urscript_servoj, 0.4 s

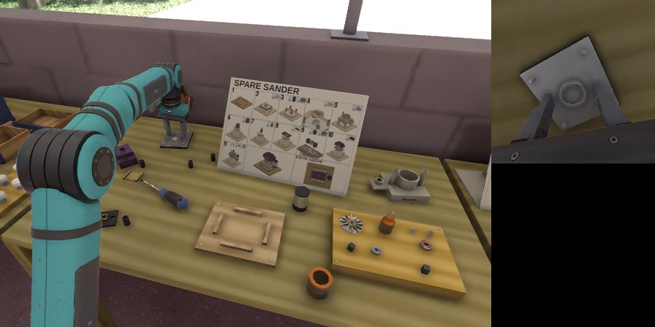R joints -20 29 70 0 81 14, 884 299 870, -1 -1 -100, -10 100 0, 55. Camera 138 -316 1434, 73 32 -60, 41 -91 1
servoj([-0.3497, 0.5003, 1.2269, -0.0034, 1.4165, 0.2518])
rq_move(128)

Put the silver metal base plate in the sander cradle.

servoj([-0.3484, 0.5003, 1.2364, 0.0006, 1.4058, 0.2498])
